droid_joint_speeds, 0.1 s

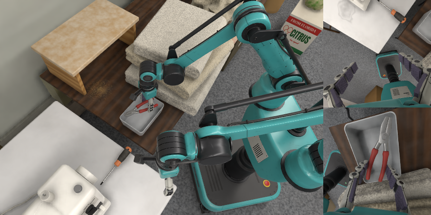R joints 9 45 139 0 90 -29, 591 -264 822, 0 0 -100, 34 -94 0, 53. L joints -6 28 112 0 90 6, 596 120 1010, 0 0 -100, 0 -100 0, 116. Torso joints 128. Camera 691 296 1791, -15 -48 -87, -98 18 7

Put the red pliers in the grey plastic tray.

[0.00, 0.32, 0.27, -0.01, 0.02, 0.09, 0.62, 0.00, 0.00, 0.00, 0.00, 0.00, 0.00, 0.00, 0.000]
